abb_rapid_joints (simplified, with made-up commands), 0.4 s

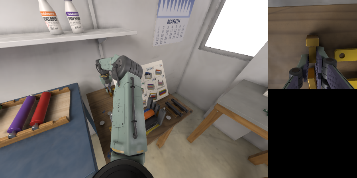R joints 18 119 -136 63 -40 70 9, 875 32 849, 0 0 -100, 23 -97 0, 11. Torso joints 615. Base. Head -15 39. Camera 238 -23 1355, 74 -21 -64, -27 -96 0
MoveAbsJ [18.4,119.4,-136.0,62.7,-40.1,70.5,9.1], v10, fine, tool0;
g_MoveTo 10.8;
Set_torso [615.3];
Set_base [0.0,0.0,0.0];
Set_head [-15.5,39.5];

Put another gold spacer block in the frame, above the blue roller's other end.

MoveAbsJ [18.5,119.9,-135.7,62.5,-39.9,71.1,9.0], v20, fine, tool0;
g_MoveTo 0.0;
